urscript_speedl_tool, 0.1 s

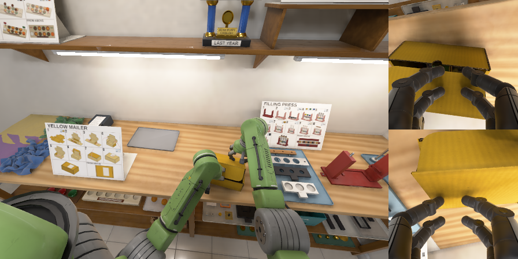R 225 601 464, 2 97 24, -95 -6 31, 25, tips 18 -21 147, 18 21 146, -18 21 147, -18 -21 147. L 90 620 384, 21 88 42, -96 10 27, 25, tips 18 21 146, 18 -21 146, -18 -21 146, -18 20 146. Base. Camera 754, 0 66 75, 100 0 0

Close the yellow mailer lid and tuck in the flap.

speedl(in_tool([0.005, -0.002, 0.004, 0.00, 0.00, 0.00]), a=5) # right
rq_move(201) # right
set_thumb([0.000, 0.000, 0.000]) # right
set_index([0.000, 0.000, 0.000]) # right
set_middle([0.000, 0.000, 0.000]) # right
set_ring([0.000, 0.000, 0.000]) # right
speedl(in_tool([-0.003, -0.001, 0.030, 0.00, 0.00, 0.00]), a=5) # left
rq_move(203) # left
set_thumb([0.000, 0.000, 0.000]) # left
set_index([0.000, 0.000, 0.000]) # left
set_middle([0.000, 0.000, 0.000]) # left
set_ring([0.000, 0.000, 0.000]) # left
set_base([0.000, 0.000, 0.00])
